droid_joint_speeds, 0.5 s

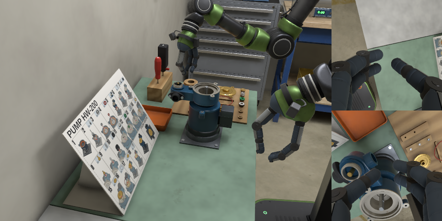R joints -9 20 101 27 -93 141, 587 -96 232, -2 -3 -100, -56 -83 4, 18, tips 0 -18 145, 12 17 146, -12 18 146. L joints 50 -6 138 43 -92 115, 399 457 293, 34 25 -91, 87 -45 20, 13, tips 0 15 145, 12 -14 147, -12 -15 147. Torso joints 723. Base. Camera 590 1042 740, 5 -85 -52, -100 -7 2

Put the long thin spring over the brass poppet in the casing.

[0.40, -0.35, 0.10, 0.10, 0.18, -0.28, 0.86, 0.000, 0.000, 0.000, 0.000, 0.000, 0.000, 0.000, 0.000, 0.000, 0.00, 0.00, 0.00, 0.00, 0.00, 0.00, 0.90, 0.000, 0.000, 0.000, 0.000, 0.000, 0.000, 0.000, 0.000, 0.000, 0.000, 0.000, 0.000, 0.000]
